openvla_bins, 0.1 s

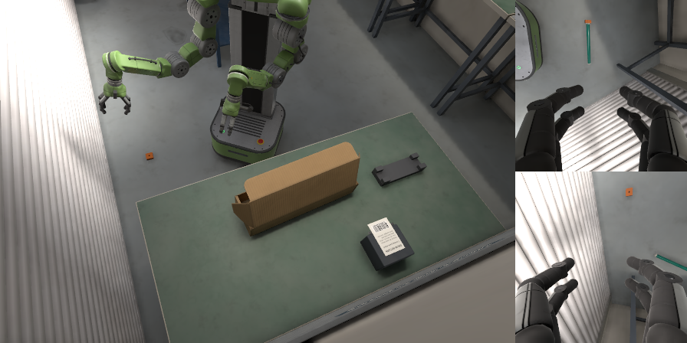R -668 -293 1464, -31 63 71, 90 -3 42, 76, tips 19 -46 147, 18 45 147, -18 45 146, -18 -46 147. L -138 -198 1393, -25 68 69, -8 69 -72, 52, tips 18 34 147, 18 -34 147, -18 -34 147, -18 34 147. Base. Camera 1936, 4 -48 -88

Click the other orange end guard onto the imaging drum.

128 131 134 128 128 128 154 128 128 128 128 128 128 128 128 128 128 128 128 128 131 134 128 128 128 106 128 128 128 128 128 128 128 128 128 128 128 128 128 128 128
